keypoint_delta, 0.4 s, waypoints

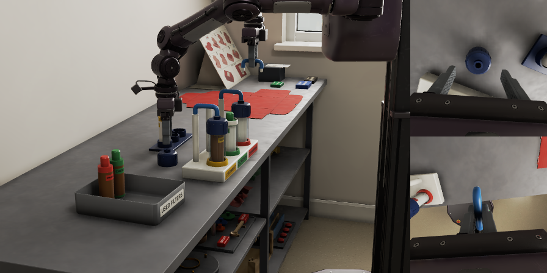R 155 330 2070, -1 100 0, 36 0 93, 11. L -116 495 1768, 0 100 0, 2 0 100, 80. Base. Camera 582, 0 27 96, 100 1 0

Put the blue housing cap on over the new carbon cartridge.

R500500500504500510496500490 L499570499 B500500500
